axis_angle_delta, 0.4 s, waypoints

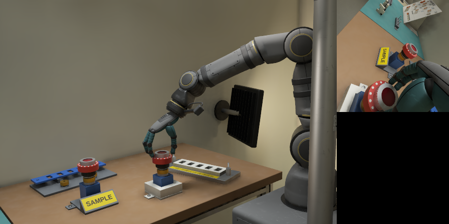R 368 265 125, -1 -2 -100, 40 92 -2, 49, tips 13 8 104, 18 70 105, 3 70 105. Base. Camera -455 858 428, 78 -59 -18, -61 -79 -4

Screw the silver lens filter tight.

position: 0.0 0.1 0.2; rotation: 0.02 0.00 1.00 58.3; gripper: 4.9; thumb: 0.0 0.0 0.0; index: -0.1 0.1 0.0; middle: 0.0 0.1 0.0
base: 0.0 0.0 0.0
